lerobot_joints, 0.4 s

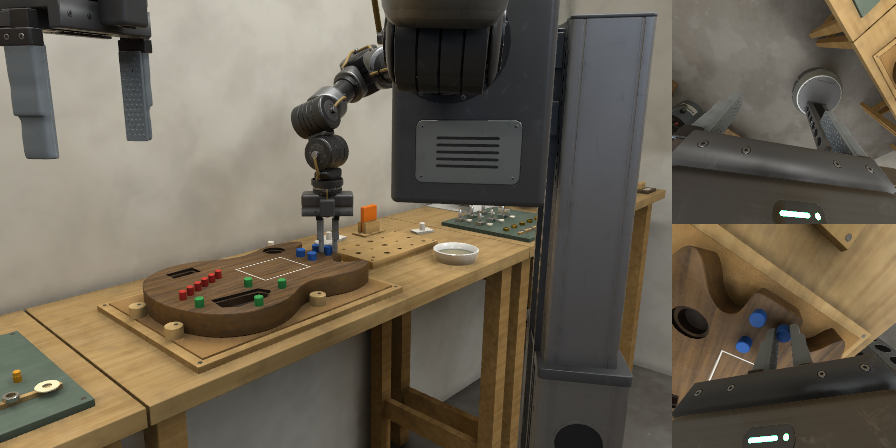R joints 88 56 -118 131 -68 -20 58, 346 -351 81, 0 -1 -100, -97 -23 0, 18. L joints 3 132 6 131 -65 36 140, 321 461 403, 0 0 -100, 0 -100 0, 110. Torso joints 834. Base. Camera 33 863 443, 23 -94 -24, -97 -23 -1
{"right_j1.pos": 88.0, "right_j2.pos": 56.5, "right_j3.pos": -118.1, "right_j4.pos": 131.0, "right_j5.pos": -67.7, "right_j6.pos": -20.2, "right_j7.pos": 57.7, "right_grip.pos": 17, "left_j1.pos": 2.8, "left_j2.pos": 132.1, "left_j3.pos": 5.5, "left_j4.pos": 130.7, "left_j5.pos": -64.7, "left_j6.pos": 35.9, "left_j7.pos": 140.1, "left_grip.pos": 100, "t1.pos": 834.1, "forward.pos": 0.0, "left.pos": 0.0, "turn_left.pos": 0.0}

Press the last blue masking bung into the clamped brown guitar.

{"right_j1.pos": 85.5, "right_j2.pos": 56.5, "right_j3.pos": -118.2, "right_j4.pos": 128.5, "right_j5.pos": -65.6, "right_j6.pos": -21.4, "right_j7.pos": 54.9, "right_grip.pos": 8, "left_j1.pos": 2.2, "left_j2.pos": 132.5, "left_j3.pos": 6.0, "left_j4.pos": 130.5, "left_j5.pos": -64.5, "left_j6.pos": 36.1, "left_j7.pos": 140.4, "left_grip.pos": 100, "t1.pos": 833.2, "forward.pos": 0.0, "left.pos": 0.0, "turn_left.pos": 0.0}
